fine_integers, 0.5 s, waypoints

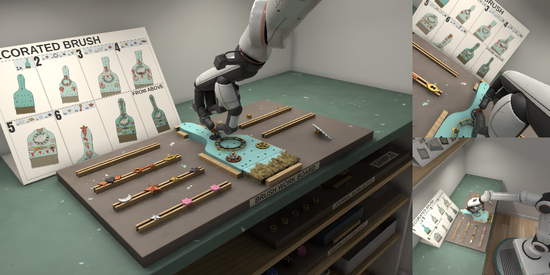R 551 -403 855, 3 -1 -100, 92 -39 3, 3, tips 24 49 155, 25 83 157, 9 64 89, -14 61 79, -31 59 72. Base. Camera 183 320 1205, 44 -80 -41, -89 -46 -4
55100,-40347,85508,25981,17199,355,269,2412,4936,15476,2541,8264,15705,939,6405,8855,-1411,6124,7942,-3105,5909,7242,0,0,0

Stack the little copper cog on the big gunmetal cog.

55048,-40325,84409,25983,17199,348,8,2546,5987,15030,2768,7249,15224,942,6408,8845,-1431,6165,7901,-3051,5904,7251,-1,-1,1
